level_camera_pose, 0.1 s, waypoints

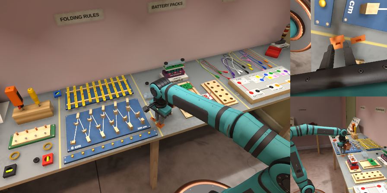R 62 768 659, 0 100 0, -70 0 71, 22. Camera 809, -1 67 74, 100 2 0
R515692415500600500430500571022

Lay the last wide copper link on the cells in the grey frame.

R516693415
